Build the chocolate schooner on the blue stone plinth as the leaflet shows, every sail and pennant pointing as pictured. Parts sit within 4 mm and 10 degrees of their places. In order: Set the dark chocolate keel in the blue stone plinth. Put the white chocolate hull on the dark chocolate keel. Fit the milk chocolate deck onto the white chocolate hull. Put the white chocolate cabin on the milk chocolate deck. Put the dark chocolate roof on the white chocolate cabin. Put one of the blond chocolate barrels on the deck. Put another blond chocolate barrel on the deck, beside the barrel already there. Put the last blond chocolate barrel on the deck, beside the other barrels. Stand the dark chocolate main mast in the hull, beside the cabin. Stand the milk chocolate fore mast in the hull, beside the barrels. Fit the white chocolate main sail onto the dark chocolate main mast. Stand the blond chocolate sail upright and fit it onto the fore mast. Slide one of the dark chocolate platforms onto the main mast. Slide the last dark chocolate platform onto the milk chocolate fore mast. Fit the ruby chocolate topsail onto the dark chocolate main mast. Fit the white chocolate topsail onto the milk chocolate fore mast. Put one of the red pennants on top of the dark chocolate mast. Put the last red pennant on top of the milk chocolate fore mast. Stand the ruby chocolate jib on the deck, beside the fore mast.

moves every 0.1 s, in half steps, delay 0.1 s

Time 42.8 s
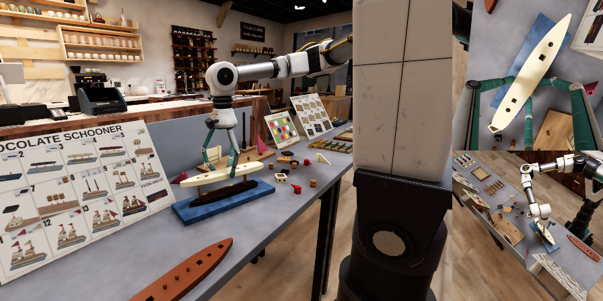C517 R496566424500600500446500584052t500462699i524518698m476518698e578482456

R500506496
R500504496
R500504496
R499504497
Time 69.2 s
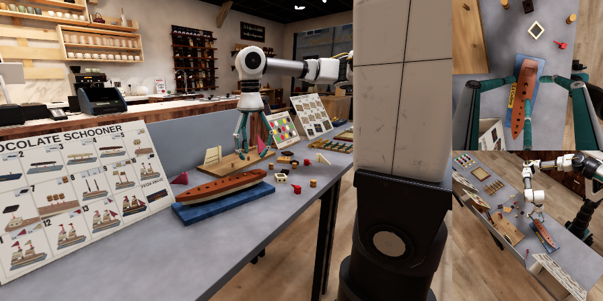C517 R523557438500600500519500402061t500463699i532518699m468518699e610490452

R608548568500530500500
R602554564500526500500
R594556557500522500500
R579552547500518500500
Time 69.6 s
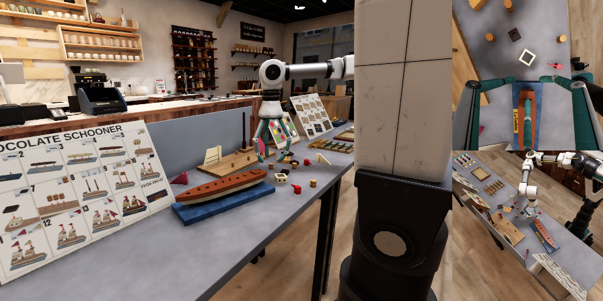C517 R541566450500600499503499400061t500463699i532519699m468518699e629485446

R562546537500512500500
R542540524501510498500
R524536515
R511530505503504499500
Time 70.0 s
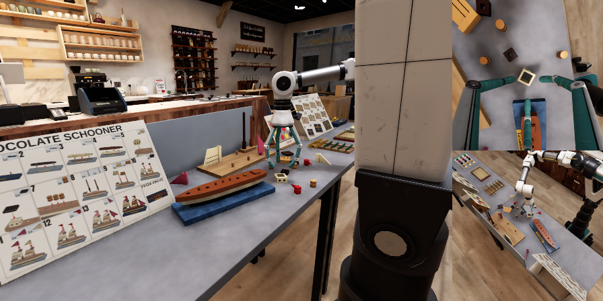C517 R550574455501600499496499400061t500463699i532519699m468518699e635482443

R504524500502502501500
hold
hold
hold
